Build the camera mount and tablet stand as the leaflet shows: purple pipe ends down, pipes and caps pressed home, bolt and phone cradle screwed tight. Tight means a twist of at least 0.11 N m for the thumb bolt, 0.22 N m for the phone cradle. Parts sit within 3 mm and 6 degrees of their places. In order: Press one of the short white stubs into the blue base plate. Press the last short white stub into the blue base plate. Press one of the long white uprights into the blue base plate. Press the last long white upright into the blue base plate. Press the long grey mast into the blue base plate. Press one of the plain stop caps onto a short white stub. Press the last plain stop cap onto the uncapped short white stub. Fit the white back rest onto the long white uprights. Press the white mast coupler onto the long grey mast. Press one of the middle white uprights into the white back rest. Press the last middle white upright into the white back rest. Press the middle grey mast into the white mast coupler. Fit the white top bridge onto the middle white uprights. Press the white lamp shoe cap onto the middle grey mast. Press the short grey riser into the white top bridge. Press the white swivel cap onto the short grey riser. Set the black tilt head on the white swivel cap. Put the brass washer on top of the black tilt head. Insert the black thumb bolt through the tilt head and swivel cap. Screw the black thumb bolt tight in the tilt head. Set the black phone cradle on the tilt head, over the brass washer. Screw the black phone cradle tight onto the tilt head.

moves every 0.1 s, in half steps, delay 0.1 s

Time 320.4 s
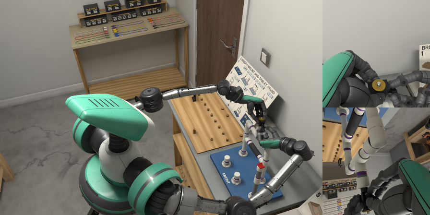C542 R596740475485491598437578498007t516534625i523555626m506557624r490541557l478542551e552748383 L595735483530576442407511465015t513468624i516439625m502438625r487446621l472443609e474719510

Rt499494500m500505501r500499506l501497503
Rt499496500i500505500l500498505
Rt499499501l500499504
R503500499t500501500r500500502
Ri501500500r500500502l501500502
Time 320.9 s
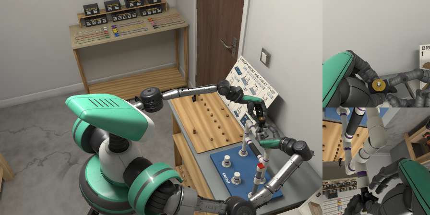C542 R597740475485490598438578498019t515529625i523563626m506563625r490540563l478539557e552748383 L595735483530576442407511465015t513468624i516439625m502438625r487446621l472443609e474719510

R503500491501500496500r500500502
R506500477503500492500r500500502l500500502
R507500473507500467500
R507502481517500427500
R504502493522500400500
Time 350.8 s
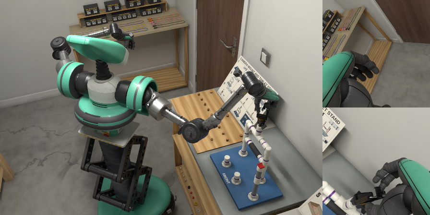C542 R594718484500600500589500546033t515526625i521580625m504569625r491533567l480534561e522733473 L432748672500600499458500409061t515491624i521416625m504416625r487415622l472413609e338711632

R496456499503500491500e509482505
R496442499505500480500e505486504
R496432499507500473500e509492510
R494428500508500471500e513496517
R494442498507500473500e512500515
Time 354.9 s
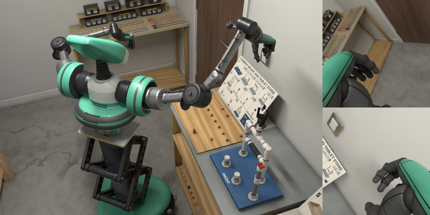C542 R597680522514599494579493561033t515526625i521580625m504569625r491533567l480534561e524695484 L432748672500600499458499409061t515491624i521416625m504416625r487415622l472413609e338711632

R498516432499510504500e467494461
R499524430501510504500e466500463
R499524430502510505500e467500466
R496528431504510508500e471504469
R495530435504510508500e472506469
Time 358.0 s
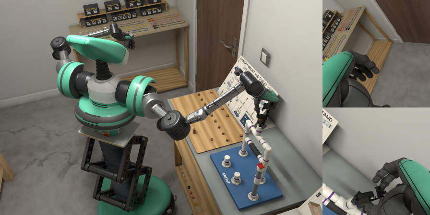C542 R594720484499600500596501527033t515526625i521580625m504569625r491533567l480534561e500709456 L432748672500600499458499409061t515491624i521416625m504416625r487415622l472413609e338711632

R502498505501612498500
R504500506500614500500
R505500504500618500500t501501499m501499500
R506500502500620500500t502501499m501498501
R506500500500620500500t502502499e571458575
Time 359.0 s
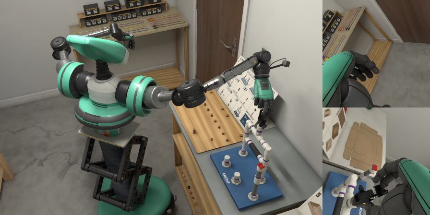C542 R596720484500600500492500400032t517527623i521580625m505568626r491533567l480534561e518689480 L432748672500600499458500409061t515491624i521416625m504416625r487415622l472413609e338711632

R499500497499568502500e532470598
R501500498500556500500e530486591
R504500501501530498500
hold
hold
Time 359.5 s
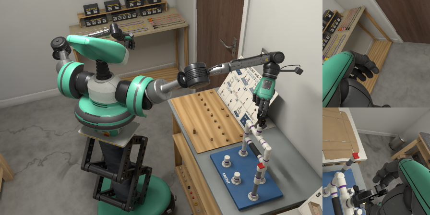C542 R596720484501600500450500414032t517527623i521580625m505567626r491533567l480534561e525683501 L432749672500600499458499409061t515491624i521416625m504416625r487415622l472413609e338711632

hold
hold
hold
hold
hold
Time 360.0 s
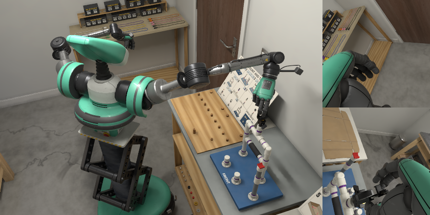C542 R596720484500600500450500413032t517527623i521580625m505567626r491533567l480534561e525683501 L432748672500600499458499409061t515491624i521416625m504416625r487415622l472413609e338711632

R500500500500502500500
hold
hold
R499498502500482500500e483476500
R499496502500466500500
R497482501500466500500t498499501m499502499
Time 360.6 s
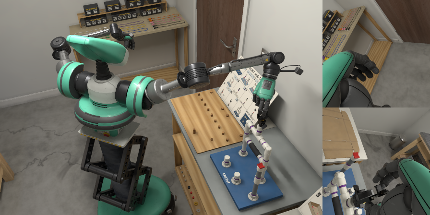C542 R597720484500600500457500410031t517527623i521580625m505567626r491533567l480534561e522679501 L432748672500600499458499409061t515491624i521416625m504416625r487415622l472413609e338712632

R498472499500474500500
R500466500500478500500
R501470503500472500500
R501480504500438500500
R501490504500400500500
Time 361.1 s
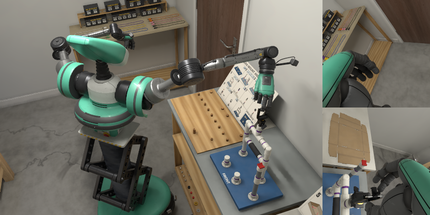C542 R597713485500600500483500402034t515526624i521580625m504569625r491533567l480534561e515674496 L432748672500600499458499409061t515491624i521416625m504416625r487415622l472413609e338712632

R496494505501380498500e410478406
R494498504501378498500
R492498504500378500500
R495500502500376500500e440554403
R497500503501376498500
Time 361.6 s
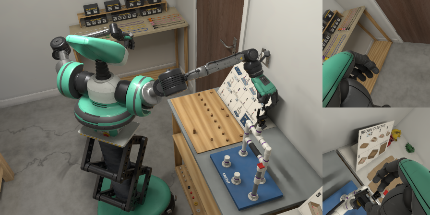C542 R595713486499600500577501436034t515526624i521580625m504569625r491533567l480534561e495677471 L431748672500600499458499409061t515491624i521416625m504416625r487415622l472413609e338711632

R496500501501378498500
R496498499501380498500e516608440
R495498496500382500500e548614464
R497500497500382500500
R497500497500380500500
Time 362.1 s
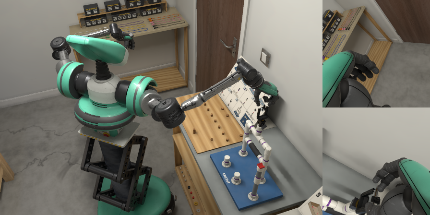C542 R594713486500600500596500528034t515526624i521580625m504569625r491533567l480534561e497698459 L431748672500600499458500409061t515491624i521416625m504416625r487415622l472413609e338711632

R497500497500382500500e580514549
R497498497497388501500
R498510499497418501500
R497530501499460502500
R499534497500492500500
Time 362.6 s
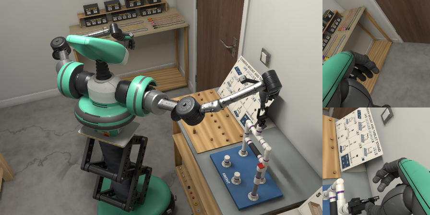C542 R594713486500600500532500595034t515526624i521580625m504569625r491533567l480534561e517703470 L432748672500600499459499409061t515491624i521416625m504416625r487415622l472413609e338711632

R499530496500506500500
R500520500499536502500
R502510505499578502500
R502502505500608500500
R505498504501618498500
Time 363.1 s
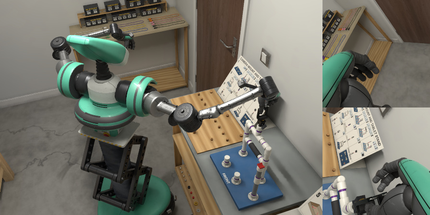C542 R594720486499600500560501580034t515526624i521580625m504569625r491533567l480534561e506708460 L432748672500600499458499409061t515491624i521416625m504416625r487415622l472413609e338711632

R508498503501618498500t501501500m500499500e437468474
R509500503501618498500t502502500m501498501e470480490
R510500501501618498500t503503500m501497501e487464506
R511498499501618498500t504503500e500438523
R510498495501618498500t504503500m500497500e517426542
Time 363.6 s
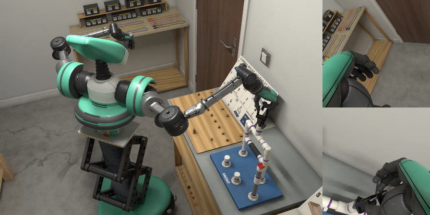C542 R596720486499600500599501488033t515527624i521580625m505568626r491533567l480534561e498698459 L432748672500600499458500409061t515491624i521416625m504416625r487415622l472413609e338711632

R508498494499620497500m499498499
R506500494498620499500
R506500494500620500500
R503500491500618500500
R501500490499618502500
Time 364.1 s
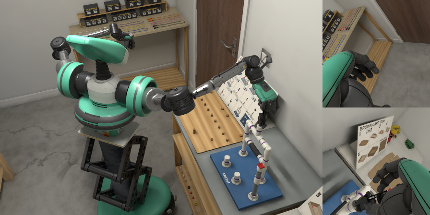C542 R598720484501600501539501408031t517528624i521580625m504568626r491533567l480534561e512687475 L432748672500600499458500409061t515491624i521416625m504416625r487415622l472413609e338711632

R497502490499608502500e569496587
R496504494499588502500e550482589
R493502496499574502500e536476593
R495500496499562502500e533484594
R499498497498538499500
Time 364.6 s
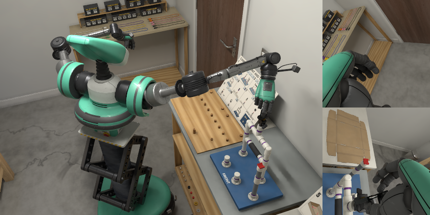C542 R597720482500600501459501409031t517528625i521580625m504567625r491533567l480534561e525684498 L432748672500600499459500409061t515491624i521416625m504416625r487415622l472413609e338711632

hold
hold
hold
hold
hold
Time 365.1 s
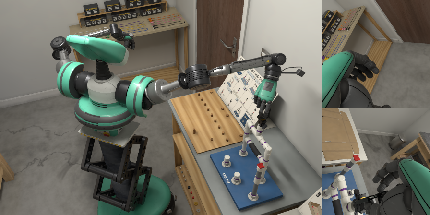C542 R597720482500600500450500414031t517528625i521580625m504567626r491533567l480534561e526684500 L432748672500600499458500409061t515491624i521416625m504416625r487415622l472413609e338711632

R501498503500482500500e484478503
R501494503500466500500
R497482501500466500500t496497500m500502500
R497472501500476500500t496497500
R500468500500478500500t497498500m500502500
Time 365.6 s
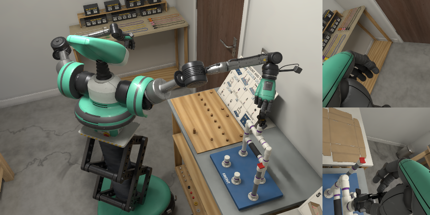C542 R597718482500600500467500406032t516527624i521580625m504568625r491533567l480534561e520678499 L432748672500600499458499409061t515491624i521416625m504416625r487415622l472413609e338711632

R502470501500470500500
R501480504500436500500
R498490506500402500500
R494494504500382500500e408478405
R494496504501378498500
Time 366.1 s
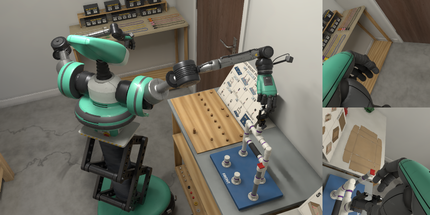C542 R597713483500600500522500402033t515526624i521580625m504569625r491533567l480534561e506672486 L432749672500600499458499409061t515491624i521416625m504416625r487415622l472413609e338711632

R494498504501378498500
R497502503500378500500e440554405
R497500503500376500500
R495498502500376500500
R494498498501378498500e518612443
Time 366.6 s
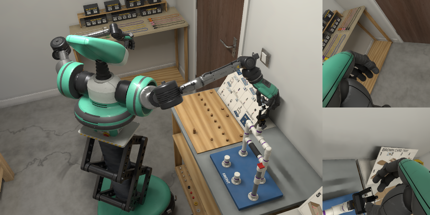C542 R596713484499600500594501465033t515526624i521580625m504569625r491533567l480534561e494682466 L432748672500600499458499409061t515491624i521416625m504416625r487415622l472413609e338711632

R495498496501378498500e549614468
R497500497500378500500
R497500497499378502500
R499500497499388502500e577508552
R499500497500400500500
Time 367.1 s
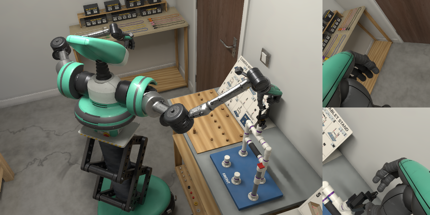C542 R595713483500600500575500566033t515526624i521580625m504569625r491533567l480534561e506704461 L432748672500600499458500409061t515491624i521416625m504416625r487415622l472413609e338711632

R497506497500422500500
R498524499499456502500
R498532499
R499532497498502499500
R499524497498526499500
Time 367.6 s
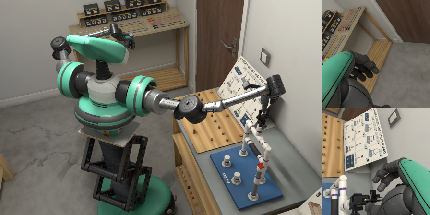C542 R595717483500600500528500596033t515526624i521580625m504569625r491533567l480534561e518704472 L432748672500600499458499409061t515491624i521416625m504416625r487415622l472413609e338711632

R499512502500566500500
R499504504500600500500
R496500505503616499500
R496498505503618499500t501500500e424480461
R498498506503618499500t503501500m500499500e451478481
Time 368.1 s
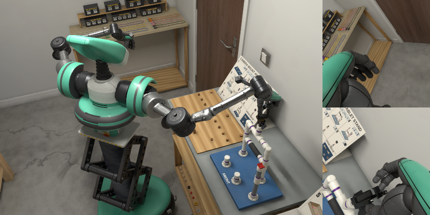C542 R595720483499600499578501562034t514526624i521580625m504569625r491533567l480534561e503708458 L432748672500600499458499409061t515491624i521416625m504416625r487415622l472413609e338711632

R502498507501618498500t504502500m500498500
R504500508501618498500t505502499e492442516
R504498506500618500500t505502499
R505498504500618500500m501498499
R505500504498618499500
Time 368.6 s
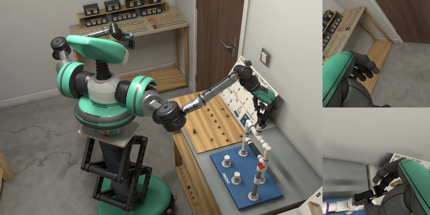C542 R595720484500600501589501454032t518527624i521580625m504568626r491533567l480534561e499693462 L432748672500600499458500409061t515491624i521416625m504416625r487415622l472413609e338711632

R505500504498618499500
R506500502499618502500
R506500500499618502500
R504502499499612502500e576490594
R503504499499594502500e554476595
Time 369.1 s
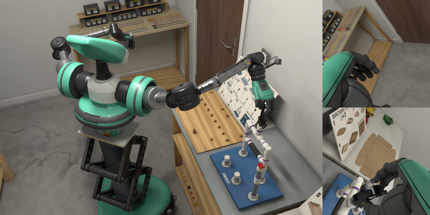C542 R596720485501600501515501401032t519527624i521580625m505568625r491533567l480534561e514688477 L432748672500600499458500409061t515491624i521416625m504416625r487415622l472413609e338711632

R501502498499576502500e538470598
R499500497499566502500e535480601
R500500500500544500500e527492575
R502498501500520500500
hold
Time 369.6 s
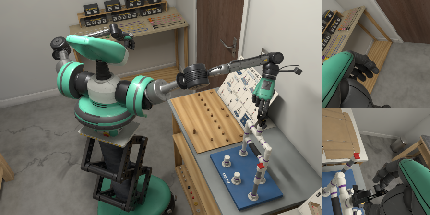C542 R596720484500600500450500413032t519527624i521580625m505568625r491533567l480534561e525683501 L432749672500600499458499409061t515491624i521416625m504416625r487415622l472413609e338711632

hold
hold
hold
R499500502500496500500
R501498503500482500500e482478496
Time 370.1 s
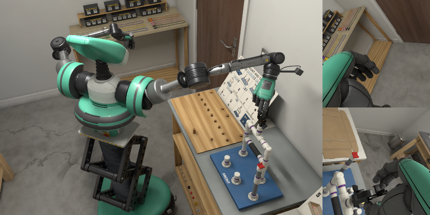C542 R596720484500600500450500414032t519527624i521580625m505568625r491533567l480534561e525683501 L432748672500600499458500409061t515491624i521416625m504416625r487415622l472413609e338711632

R499494502500468500500
R499482502500468500500t495499501m498502501
R497472501500474500500t495499501m499502501e478476497
R500468500500478500500
R501470503501470498500t499500500
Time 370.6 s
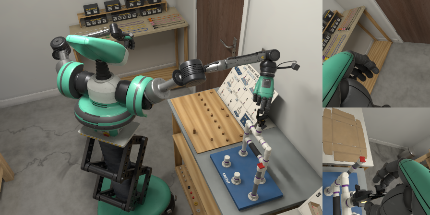C542 R596717485500600500469500405033t516526624i521580625m504568625r491533567l480534561e520677500 L432748672500600499458499409061t515491624i521416625m504416625r487415622l472413609e338711632

R501480504501436498500
R499490504500402500500
R495496502500382500500
R494498504501378498500
R496498505501378498500
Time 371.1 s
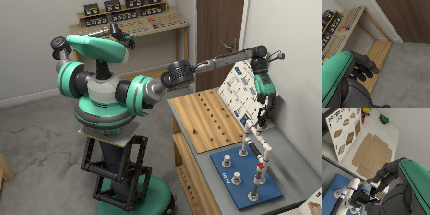C542 R596713485500600500543500410033t515526624i521580625m504569626r491533567l480534561e501672481 L432748672500600499458499409061t515491624i521416625m504416625r487415622l472413609e338711632

R496498505500378500500
R497498503500376500500e460572414
R496500501501378498500
R494498498501380498500e514608439
R495498496500382500500e547618463
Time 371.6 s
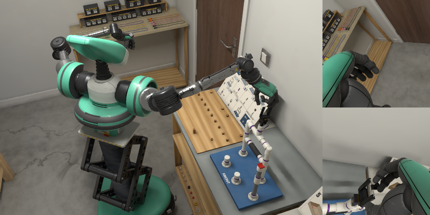C542 R595713486499600500599500486033t515526624i521580625m504569626r491533567l480534561e493686463 L432748672500600499458499409061t515491624i521416625m504416625r487415622l472413609e338711632

R497500497500380500500
R499502497500378500500m500500499
R498500499500382500500e579514548
R496498499498388499500
R496510499498418499500m501502501
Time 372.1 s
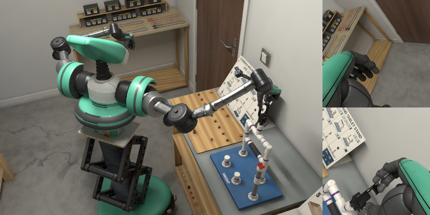C542 R594713486500600501553499585032t515526624i521580625m504568624r491533567l480534561e513704467 L432748672500600499458500409061t515491624i521416625m504416625r487415622l472413609e338711632

R498528499499460502500
R499534497499492502500m500500501
R499532497499506502500
R500520500497538501500
R503508503497580501500
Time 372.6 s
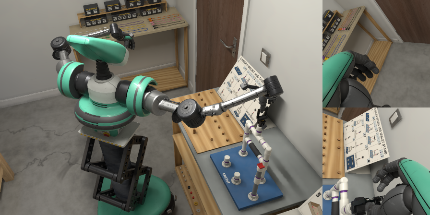C542 R594720486500600501532500595033t515526624i521580625m504569626r491533567l480534561e514708466 L432748672500600499458500409061t515491624i521416625m504416625r487415622l472413609e338711632

R502500505500608500500
R505498504503616499500
R508500503501618496500t502500500m500500499e438470472
R509500503501618498500t503501500e470480490
R510498501501618498500t504502499m499499498
